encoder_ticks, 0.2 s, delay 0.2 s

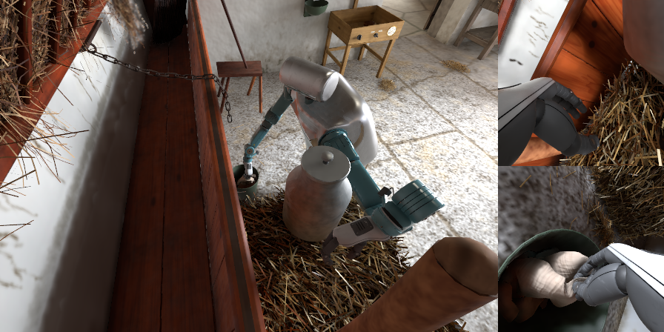R joints 43 26 -53 50 -107 27 75, 504 -256 215, 33 -27 -90, -2 96 -29, 0, tips 17 51 120, 21 67 124, 5 43 122. L joints 1 83 99 87 78 -115 -28, 387 639 975, 14 24 -96, -99 11 -12, 42, tips 15 -19 124, 21 -75 125, 4 -76 125. Torso joints 10. Camera 623 804 1588, -9 -64 -77, -98 20 -5
2541,2346,1440,2616,830,2355,2907,0,17,51,120,21,67,124,5,43,122,2061,2993,3176,3039,2940,737,1731,42,15,-19,124,21,-75,125,4,-76,125,10

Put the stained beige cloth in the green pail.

2541,2346,1440,2616,831,2355,2906,27,15,25,125,21,66,125,3,70,125,2061,2993,3176,3039,2940,737,1731,42,15,-19,124,21,-75,125,4,-75,125,10
